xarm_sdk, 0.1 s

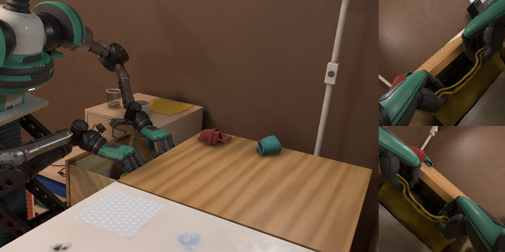R 462 0 116, 46 2 -89, 89 4 46, 2, tips 17 40 123, 22 57 125, 4 57 124, -13 52 121, -28 55 109. L 496 141 113, 40 -22 -89, -78 44 -45, 1, tips 16 -40 123, 22 -57 126, 4 -55 125, -12 -50 122, -27 -52 109. Base. Camera 873 -1017 670, -23 92 -33, 96 26 7
right.set_servo_cartesian([461.9, -0.3, 115.9, 152.5, -0.1, 92.3])
right.set_gripper_position(14)
right.move_thumb(16.5, 40.4, 122.8)
right.move_index(21.7, 56.7, 124.8)
right.move_middle(4.0, 57.3, 124.3)
right.move_ring(-12.8, 52.3, 121.3)
right.move_little(-27.7, 54.7, 109.4)
left.set_servo_cartesian([496.4, 140.7, 113.0, -153.1, 0.1, -119.3])
left.set_gripper_position(9)
left.move_thumb(15.9, -40.1, 123.5)
left.move_index(21.6, -56.8, 125.5)
left.move_middle(4.1, -55.4, 124.7)
left.move_ring(-12.4, -50.4, 121.7)
left.move_little(-27.2, -52.5, 109.2)
base.move(0.0, 0.0, 0.0)

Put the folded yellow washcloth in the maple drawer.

right.set_servo_cartesian([452.4, 2.2, 112.2, 156.0, 0.2, 93.4])
right.set_gripper_position(0)
right.move_thumb(17.1, 56.0, 116.2)
right.move_index(20.1, 46.8, 120.8)
right.move_middle(4.3, 53.0, 122.5)
right.move_ring(-12.8, 52.2, 121.3)
right.move_little(-27.6, 55.3, 109.4)
left.set_servo_cartesian([485.8, 143.7, 108.7, -156.2, 0.0, -120.4])
left.set_gripper_position(0)
left.move_thumb(17.2, -57.7, 115.9)
left.move_index(20.4, -44.2, 120.6)
left.move_middle(4.4, -51.2, 122.7)
left.move_little(-27.2, -52.4, 109.2)
base.move(-0.2, 0.1, 0.0)
